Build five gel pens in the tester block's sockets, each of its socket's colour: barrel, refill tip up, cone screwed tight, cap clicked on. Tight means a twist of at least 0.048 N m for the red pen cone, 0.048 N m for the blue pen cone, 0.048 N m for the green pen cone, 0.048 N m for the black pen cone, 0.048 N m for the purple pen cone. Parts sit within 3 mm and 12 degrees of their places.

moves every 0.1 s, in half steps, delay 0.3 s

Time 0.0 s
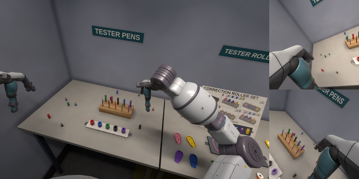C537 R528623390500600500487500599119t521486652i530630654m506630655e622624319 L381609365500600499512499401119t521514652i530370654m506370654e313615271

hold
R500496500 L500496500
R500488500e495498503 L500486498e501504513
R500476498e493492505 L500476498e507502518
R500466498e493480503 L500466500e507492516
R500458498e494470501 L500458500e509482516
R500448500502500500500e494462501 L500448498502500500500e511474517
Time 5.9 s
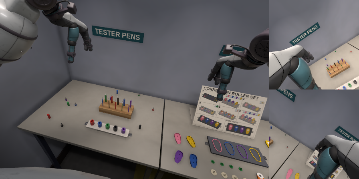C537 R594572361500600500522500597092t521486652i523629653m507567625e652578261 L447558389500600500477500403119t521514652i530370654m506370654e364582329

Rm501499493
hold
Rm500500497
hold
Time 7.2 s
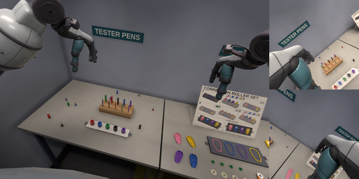C537 R594572361500600500522500598062t522499653i522609654m508555593e652578261 L452574386494600494458492410096t522500653i530384655m506383654e361588327

Rt499511500i500489500 L538610457486548497500t500489500i500510500m500511500
Rt500511500i501489500 L540618447485552495500t500489500i500510500m500511500
Rt500510500i501489500 L540626435484558490500t500490500i500511500m500511500
Rt500510500i500496500 L543630423483560484500t500491500i500511500m500511500
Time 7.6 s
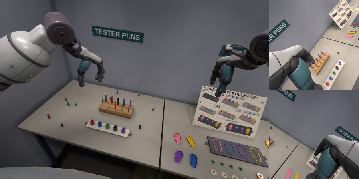C537 R594572361500600500522500598042t522513653i522595655m508554593e652578261 L459595379489598487433483428070t522488653i530397655m506397654e360599324

Rt500510500i500496500 L546630407484562476500t500491500i500511500m500510500
Rt500510500i500497500 L546626395486562469500t500491500i500506500m500505500
Rt500501500 L544614387486558460500t500500499m500501500e478572438
Rt500499500i500501500 L543600382487552454500t500502500i500502500m500501500
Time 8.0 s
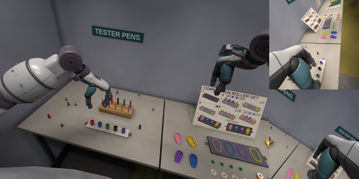C537 R594572361500600500522500598024t521525653i523585655m508554593e652578261 L468622364490598481407484466044t522475653i530411655m506411655e358614316

Rt500501500i500499500 L541582384490544451500t500499500m500502500
Rt500504499i500497499 L537568389493536447500
Rt501516496i502484496m500500497 L535554393493530445500t500495500
Rt500502500i500499500m500500499 L529540402493520445500t500491498i500507498m500504499
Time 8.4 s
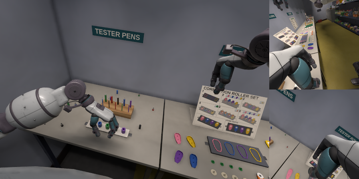C537 R594572361500600500522500598019t521529653i523583655m508554593e652578261 L479646339510596473401512508037t522473653i530416655m506415655e354629302

Rt500501500i500501500 L523528409495512448500t499500500i500500499m499500500
Rt501508499i501494499m500500498 L519520416496506450500t500500501i500499500m500499500
Rt500498501i499504501m500500501 L515510426498498451500
L511504435498494453500
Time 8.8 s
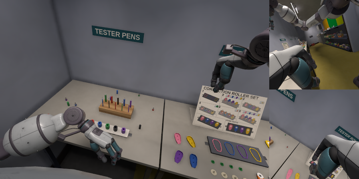C537 R594572361500600500522500598007t522538652i524576653m509554592e652578261 L487657317541584465417550525025t522465652i530420654m506418654e351643284

L508500442499490455500
L504496452498482459500
L500494459498478461500
L495492466500476463500e517532371
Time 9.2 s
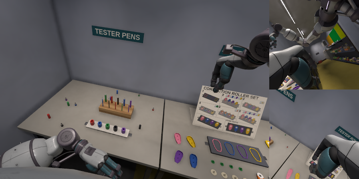C537 R594572361500600500522500598011t521536653i523580654m509554593e652578261 L491658301570563466441577523030t522467654i530417655m506417654e350654260

L487492473499470467500e521524361
L482492478498466471500
R500502500 L475494483499460473500
L468494489499454475500
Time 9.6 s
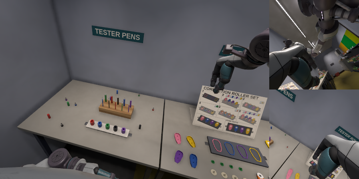C537 R594572361500600500522500598012t521535653i523581655m509554593e652578261 L491655293590540481462592514030t522467654i530417655m506416654e354661231

L458500493495452483500e562490329
L456504497496454489500e565478346
L453508498497456493500e579478357
L453510500496460497500e597482367
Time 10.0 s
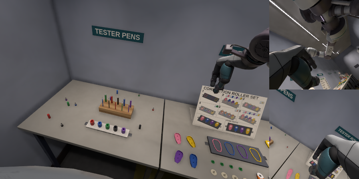C537 R594572361500600500522500598012t521535653i523581655m509554593e652578262 L485654291597522511478597503030t522467654i530417655m506416654e365662194

L455512501496464499500e604484385
L459510500496468501500e589478406
L462514498495472503500e564474428
L462512498495474505500e534466444
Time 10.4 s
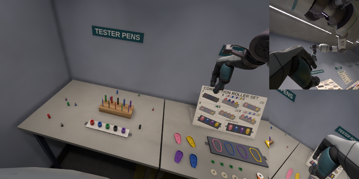C537 R594572361500600500522500598012t521535653i523581655m509554593e652578261 L473655292589519541482598494030t522467654i530417655m506416654e384657166

L462512498495476505500e522462452
L464512497495478505500e527466457
L478508497497486504500e525480470
hold
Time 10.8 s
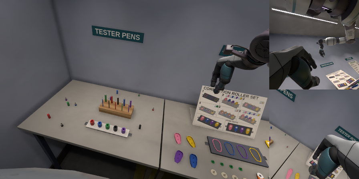C537 R594573361500600500522500597012t521535653i523581655m509554593e652578261 L464658292578523558481597486030t522467654i530417655m506416654e394650152

hold
L500500500
hold
B501502500
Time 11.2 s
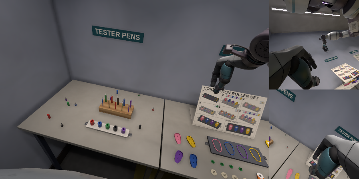C537 R594572361500600500522500597012t521535653i523581655m509554593e652578261 L460660291573526564480597483030t522467654i530417655m506416654e397647149

B502505500
B503509500
B504514500
B506518500
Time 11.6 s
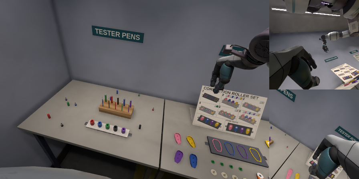C537 R594572361500600500522500598012t521535653i523581655m509554593e651578262 L460659292573526564480597483030t522467654i530417655m506416654e396647149

B507522500
B509525500
B510528499
B510531499
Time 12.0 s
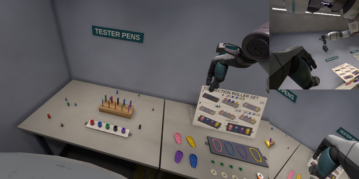C537 R588572365500600500522500598012t521535653i523581655m509554593e644578266 L454659295573526564480597483030t522467654i530417655m506416654e389647153

B511533500
B512535500
B512537500
B512537500
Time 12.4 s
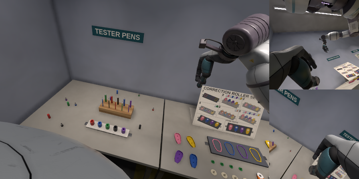C537 R577572372500600500522500597012t521535653i523581655m509554593e632578273 L442660302573526563480597483030t522467654i530417655m506416654e377647161

B513537500
B513537499
B512537499
B512536500
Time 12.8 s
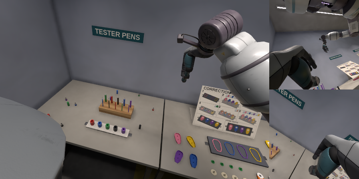C537 R562572381500600500522500597012t521535653i523581655m509554593e618578282 L428660311573526563480597483030t522467654i530417655m506416654e363647170

B511534500
B511532500
B510530500
B509527500
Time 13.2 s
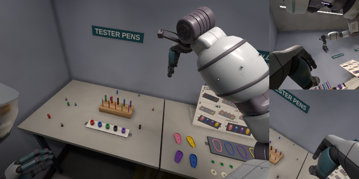C537 R547572390500600500522500597012t521535653i523581655m509554593e604578291 L413660320573526563480597483030t522467654i530417655m506416654e348647179

B508523500
B507519500
B505515500
B503511499
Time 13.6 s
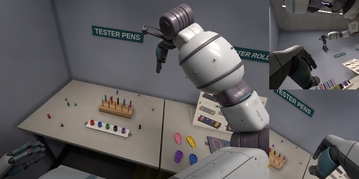C537 R536572397500600500523500597012t521535653i523581655m509554593e593578297 L402660328573526563480597483030t522467654i530417655m506416654e338647185

B502507500
B501504500
hold
hold
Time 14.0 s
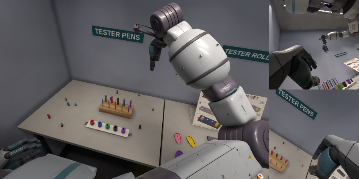C537 R531572400500600500523500597012t521535653i523581655m509554593e588578300 L397660331573526563480597483030t522467654i530417655m506416654e333647188

hold
hold
hold
hold
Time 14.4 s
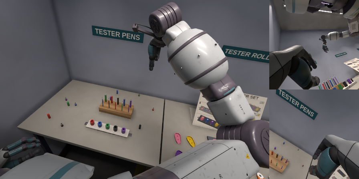C537 R530572400500600500523500597012t521535653i523581655m509554593e588578300 L396660331573526563480597483030t522467654i530417655m506416654e333647188

R498502502
R495504503499500504500
R489508504500500508500
R480512506500502512500e500504500
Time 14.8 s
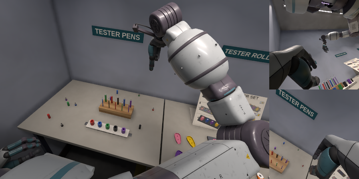C537 R530572400500600500523500597012t521535653i523581655m509554593e588578300 L396660331573526563480597483030t522467654i530417655m506416654e333647188

R472516508498502518500e500504500
R465518511499504522500e500506500
R459524512499504526500e500510498
R453526511497506532500e500512498
